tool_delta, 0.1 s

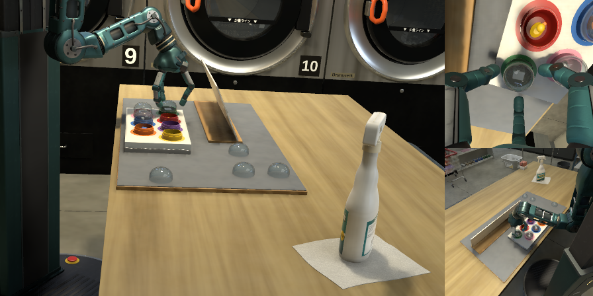R -123 479 1894, 0 100 0, -100 0 2, 66, tips 0 -41 152, 36 21 152, -35 20 152. Base. Camera 560, 2 31 95, 100 -8 0

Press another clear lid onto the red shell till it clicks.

R532496479500500504501t500501500i500500500m499500500 B500500500
